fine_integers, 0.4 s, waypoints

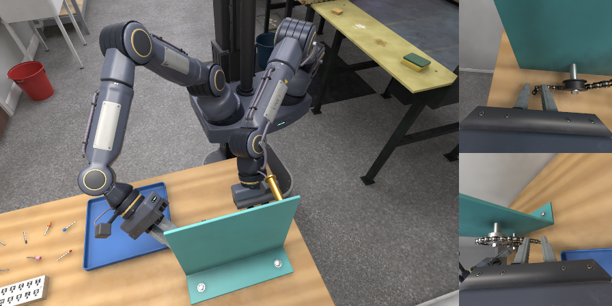R 547 -447 76, 64 51 -58, -8 -70 -71, 22. L 571 -239 28, 57 -7 -82, -12 -99 0, 22. Camera 812 -408 674, -60 23 -77, 38 92 -3
54659,-44718,7593,-22631,4326,-7731,2248,57135,-23903,2845,29535,-1750,9321,2229

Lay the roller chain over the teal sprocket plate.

47508,-44437,13130,-25394,3587,-8468,2248,49988,-23162,10807,29526,-1750,9331,2229
